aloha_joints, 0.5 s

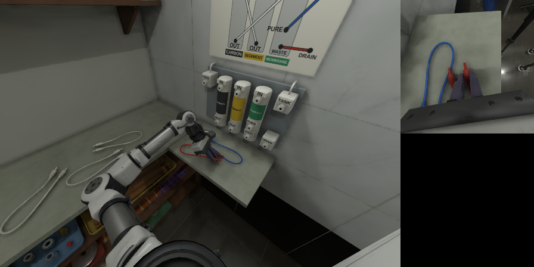R joints -36 73 79 104 -108 -89 65, 639 -223 32, -38 -43 -82, -74 68 -1, 13. Torso joints 575. Base. Head -19 41. Camera 250 -27 555, 72 -24 -66, -32 -95 0
[-0.629, 1.276, 1.387, 1.809, -1.881, -1.549, 1.131, 0.11, 0.575, 0.000, 0.000, 0.000, -0.324, 0.716]

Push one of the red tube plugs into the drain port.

[-0.714, 1.342, 1.362, 2.124, -1.784, -1.337, 0.532, 0.00, 0.575, 0.000, 0.000, 0.000, -0.326, 0.717]
